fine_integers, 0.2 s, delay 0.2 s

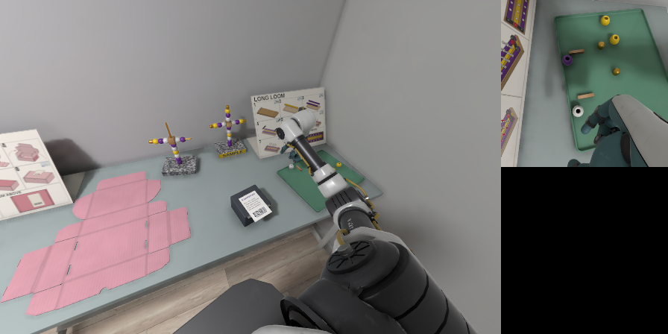R 480 -562 116, 55 22 -81, -53 -66 -54, 23, tips 15 20 124, 16 73 125, 6 44 74, -10 40 66, -21 39 60. Base. Head -35 41. Camera 92 -54 628, 57 -43 -70, -58 -81 4
47950,-56233,11596,-24510,9754,-6209,2279,1519,2045,12399,1550,7297,12518,608,4351,7435,-959,4019,6599,-2105,3877,5954,0,0,0,-6195,7213

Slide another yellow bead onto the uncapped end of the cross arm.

42092,-64319,9795,-26692,10253,-5693,2249,1530,2043,12400,1543,7286,12518,601,4368,7449,-963,4031,6521,-2083,3869,5956,11,22,1,-6211,7217
